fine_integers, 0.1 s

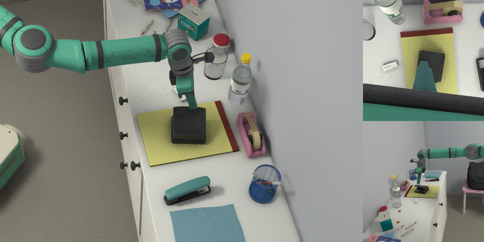R 862 195 112, 23 12 -97, 46 -89 0, 0. Camera 1237 -896 1539, -21 57 -80, 90 44 8
86236,19544,11153,-29668,-7187,-3878,0

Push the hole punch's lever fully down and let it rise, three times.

86238,19479,11123,-29666,-7180,-3914,10
